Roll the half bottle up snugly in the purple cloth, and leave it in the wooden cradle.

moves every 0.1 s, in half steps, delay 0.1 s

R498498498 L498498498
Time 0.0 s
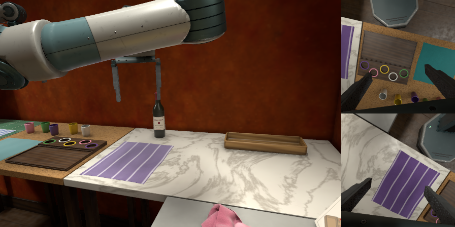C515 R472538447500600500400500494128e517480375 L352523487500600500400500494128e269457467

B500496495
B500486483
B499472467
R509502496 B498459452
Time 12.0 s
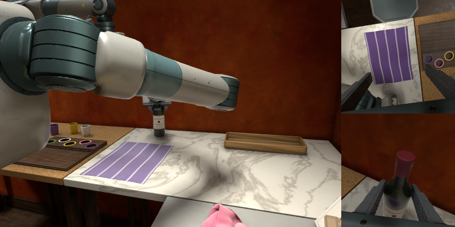C515 R483569542497550587600500503061e536528416 L443523472500600500405500531128e359456484

hold
R497496496
R498500498
R498506498
R498508498
R497510496
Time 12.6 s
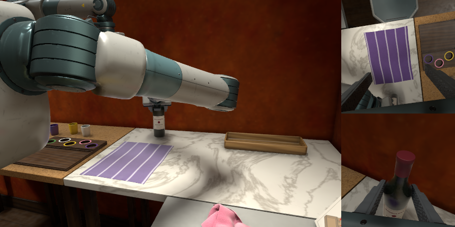C515 R483569542497550587600500503061e536528416 L443523472500600500405500531128e359456484

R497510496
R497494496
hold
hold
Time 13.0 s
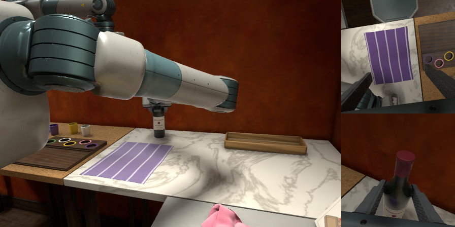C515 R483570542498549587600500503061e536529416 L443523472500600500405500531128e359456484

hold
hold
hold
R498498498500500500527
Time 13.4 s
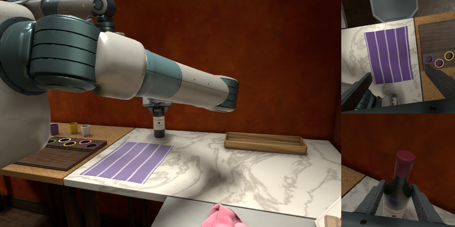C515 R483570542497549587600500503061e536529416 L443523472500600500405500531128e359456484

hold
R498498498
hold
hold
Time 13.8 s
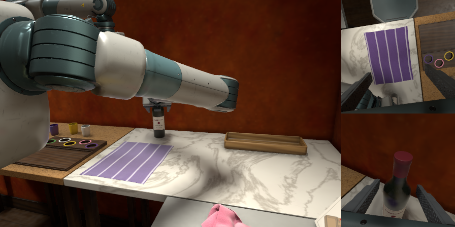C515 R483570542497549587600500503088e536529416 L443523472500600500405500531128e359456484

R498510498
R497526496
R497544496
R497560496
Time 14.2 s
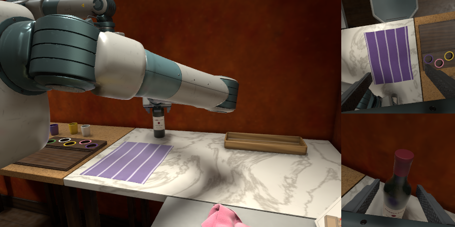C515 R483571542497550587600500503088e536529416 L443523472500600500405500531128e359456484

R498560498498500498500
R497556496
R498536498
R499520496500500500500
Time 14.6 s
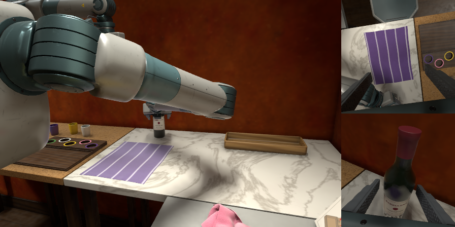C515 R483580542497550586600500503088e534534415 L443523472500600500405500531128e359456484

R500508498
R500500498500500500484
hold
hold
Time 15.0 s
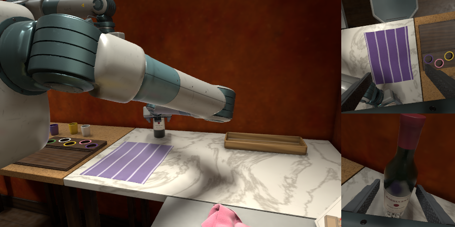C515 R483583542497550586600500503074e534536415 L443523472500600500405500531128e359456484

hold
R498496498500500500460
R498496498500500500460
R498496498500500500490
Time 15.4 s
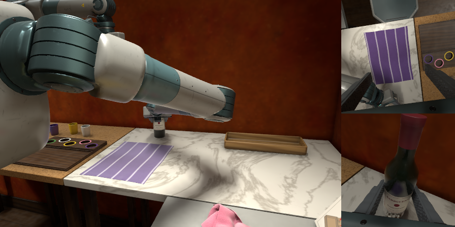C515 R483583542497551586600500503061e534536415 L443523472500600500405500531128e359456484

R498482498502500500490
R498462498502500500490
R498432498
R498404498
R497400496
R497412496
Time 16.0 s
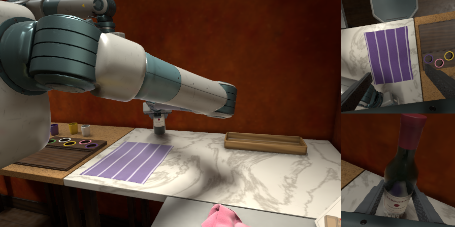C515 R483577542497550586600500503061e535532415 L443523472500600500405500531128e359456484

R498438498
R498464498500500500500
hold
hold
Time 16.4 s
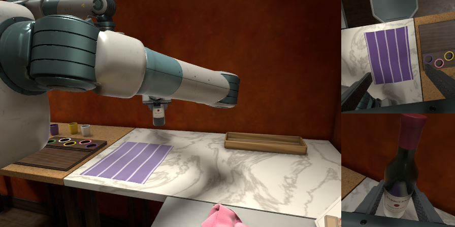C515 R483566542497550586600500503061e537525416 L443523472500600500405500531128e359456484

hold
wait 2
R494494493499504504500 L491506494500494500500
R493494485494510509500 L482514491500486500497
R487496476489518516500 L469528486500472500500
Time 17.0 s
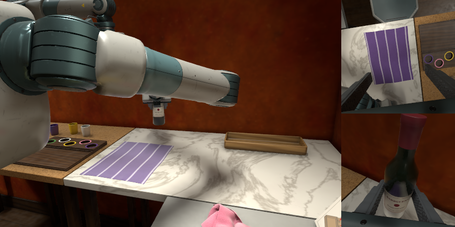C515 R483566542497551586600500503061e537525416 L443523472500600500405500530128e359456484

R483496469484524524500 L460538484500462500495
R480496463481528526500 L451546479500456500500
R480498459479530529500 L449550478500452500494
R479496457478532531500 L447552478500450500500
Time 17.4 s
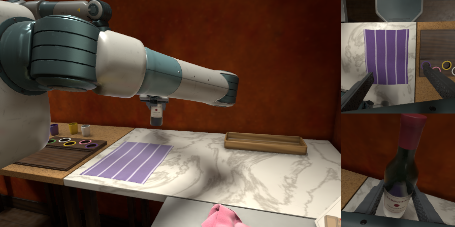C515 R481566538501557582599511492061e536525417 L438528470500600500401500514120e355457485

R481496457478532531500 L447552478500450500494e458508506
R481496455476534531500 L446552476500450500500
R479496455476532531500 L446552476500450500494
R477496456476534531500 L448552474500448498500
